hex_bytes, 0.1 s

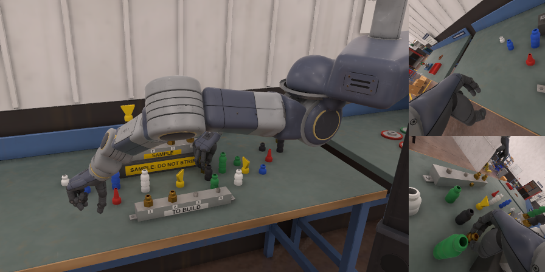R 14 675 1265, -12 99 -1, -66 -9 -74, 13, tips 14 30 124, 25 58 126, 6 58 125, -10 40 61, -21 39 55. L -288 563 810, 0 100 0, 93 0 -38, 38, tips 15 -20 124, 23 -74 125, 6 -73 125, -10 -40 66, -21 -39 60. Base. Camera 1555, 1 40 92, 100 -2 0

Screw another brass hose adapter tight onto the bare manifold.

7F4806772800800800FFF800800800800800800800800800800800800800800800800800800800800800987800800800800800800800800800800800800800800800800800800
